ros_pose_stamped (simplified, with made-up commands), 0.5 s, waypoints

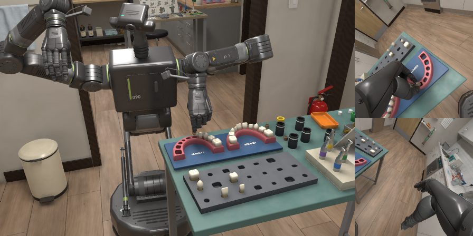R 379 -256 286, 0 0 -100, 100 0 0, 96, tips 15 -12 123, 21 106 124, 4 106 125, -13 107 122, -28 104 102. L 472 147 74, -20 2 -98, -98 8 20, 3, tips 15 -33 124, 16 -56 125, 7 -45 63, -10 -43 56, -22 -41 51. Base. Camera 1396 -35 617, -87 12 -47, 15 99 -4
right_pose: {position: {x: 0.3787, y: -0.2562, z: 0.2861}, orientation: {x: -0.707, y: -0.707, z: 0.001, w: 0.001}}
right_gripper: {position: 0.0960}
right_thumb: {thumb_x: 0.0150, thumb_y: -0.0121, thumb_z: 0.1231}
right_index: {index_x: 0.0211, index_y: 0.1057, index_z: 0.1242}
right_middle: {middle_x: 0.0040, middle_y: 0.1063, middle_z: 0.1253}
right_ring: {ring_x: -0.0125, ring_y: 0.1067, ring_z: 0.1216}
right_little: {little_x: -0.0281, little_y: 0.1044, little_z: 0.1022}
left_pose: {position: {x: 0.4717, y: 0.1472, z: 0.0740}, orientation: {x: 0.675, y: -0.731, z: -0.076, w: 0.066}}
left_gripper: {position: 0.0028}
left_thumb: {thumb_x: 0.0151, thumb_y: -0.0326, thumb_z: 0.1243}
left_index: {index_x: 0.0163, index_y: -0.0558, index_z: 0.1253}
left_middle: {middle_x: 0.0067, middle_y: -0.0451, middle_z: 0.0629}
left_ring: {ring_x: -0.0099, ring_y: -0.0434, ring_z: 0.0557}
left_little: {little_x: -0.0217, little_y: -0.0415, little_z: 0.0510}
base: {forward: 0.0000, left: 0.0000, turn_left: 0.000}

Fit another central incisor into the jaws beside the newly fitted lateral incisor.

right_pose: {position: {x: 0.3790, y: -0.2560, z: 0.2862}, orientation: {x: -0.707, y: -0.707, z: 0.000, w: 0.001}}
right_thumb: {thumb_x: 0.0149, thumb_y: -0.0120, thumb_z: 0.1231}
left_pose: {position: {x: 0.4717, y: 0.1472, z: 0.0500}, orientation: {x: 0.675, y: -0.731, z: -0.075, w: 0.066}}
left_gripper: {position: 0.0000}
left_thumb: {thumb_x: 0.0162, thumb_y: -0.0438, thumb_z: 0.1213}
left_index: {index_x: 0.0176, index_y: -0.0457, index_z: 0.1220}
left_middle: {middle_x: 0.0067, middle_y: -0.0450, middle_z: 0.0628}
left_ring: {ring_x: -0.0100, ring_y: -0.0437, ring_z: 0.0555}
left_little: {little_x: -0.0209, little_y: -0.0406, little_z: 0.0519}
base: {forward: 0.0000, left: -0.0002, turn_left: 0.000}
